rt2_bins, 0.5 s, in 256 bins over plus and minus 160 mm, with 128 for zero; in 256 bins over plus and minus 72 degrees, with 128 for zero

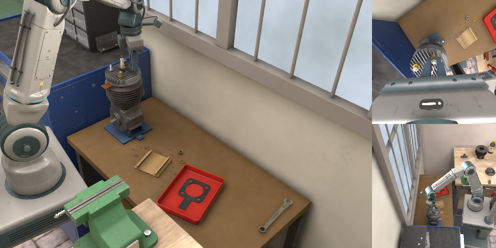R 480 181 279, 0 1 -100, -22 -98 -1, 12. Base. Camera -39 -881 943, 45 65 -61, 83 -56 2

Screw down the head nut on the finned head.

0 128 128 128 128 129 28 255 128 128 128
